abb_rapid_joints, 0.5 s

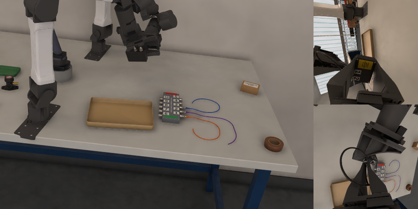R joints 48 1 98 57 87 112, 284 25 178, 23 35 -91, 85 38 36, 8. L joints 20 -1 129 21 27 23, 267 53 126, -9 -91 -39, 22 37 -90, 49. Camera 553 -1230 693, -11 85 -51, 98 19 11
T_ROB_R: MoveAbsJ [48.1,1.0,97.6,56.9,86.8,112.5], vmax, fine, tool0;
T_ROB_R: g_MoveTo 7.7;
T_ROB_L: MoveAbsJ [20.5,-0.7,129.1,21.2,27.2,23.1], vmax, fine, tool0;
T_ROB_L: g_MoveTo 49.5;

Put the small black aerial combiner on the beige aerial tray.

T_ROB_R: MoveAbsJ [48.1,0.8,98.1,56.4,86.7,112.9], vmax, fine, tool0;
T_ROB_R: g_MoveTo 22.7;
T_ROB_L: MoveAbsJ [20.5,-0.7,129.1,21.2,27.2,23.4], vmax, fine, tool0;
T_ROB_L: g_MoveTo 44.6;
